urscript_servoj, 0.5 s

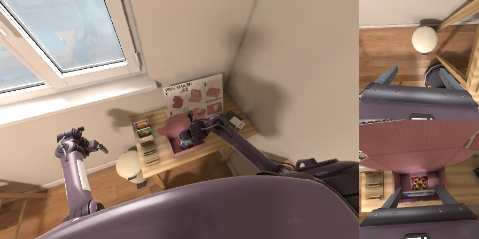R joints 4 31 -24 113 -60 -68 87, 444 -145 157, 41 5 -91, 12 -99 0, 89. L joints 13 6 23 75 -9 -90 -14, 493 393 75, 0 0 -100, 0 -100 0, 110. Torso joints 852. Base. Head -14 55. Camera 125 -17 793, 56 -14 -82, -24 -97 0
servoj([0.0618, 0.5353, -0.4256, 1.9786, -1.0403, -1.1876, 1.5199]) # right
rq_move(48) # right
servoj([0.2302, 0.0978, 0.3945, 1.3151, -0.1636, -1.5639, -0.2420]) # left
rq_move(0) # left
set_torso([0.852])
set_base([0.000, 0.000, 0.0000])
set_head([-0.2453, 0.9572])

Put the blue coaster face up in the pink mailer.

servoj([0.1431, 0.6385, -0.6947, 1.8063, -0.5979, -1.0359, 1.3094]) # right
rq_move(53) # right
servoj([0.2308, 0.0979, 0.3945, 1.3139, -0.1636, -1.5636, -0.2421]) # left
